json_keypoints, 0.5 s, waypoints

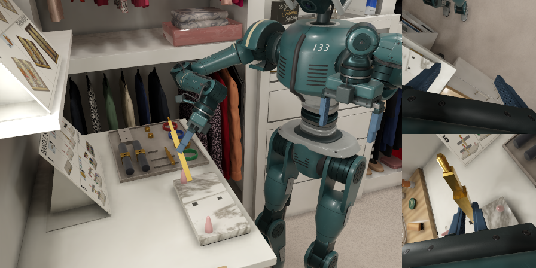R 492 -158 178, 66 -7 -75, -53 -75 -40, 15. L 308 267 335, 0 0 -100, 0 100 0, 110. Base. Camera 1034 617 710, -56 -69 -46, -77 64 -4
{"right": {"points": [413.1, -150.6, 268.4, 501.4, -145.2, 185.5, 482.7, -171.8, 171.4]}, "left": {"points": [308.2, 266.4, 455.5, 308.1, 331.5, 335.5, 308.3, 201.5, 335.5]}, "base": [0.0, 0.0, 0.000]}

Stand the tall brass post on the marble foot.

{"right": {"points": [425.7, -37.7, 237.4, 515.1, -61.2, 160.2, 507.7, -79.8, 159.9]}, "left": {"points": [308.1, 266.7, 455.4, 308.0, 331.7, 335.4, 308.2, 201.7, 335.5]}}
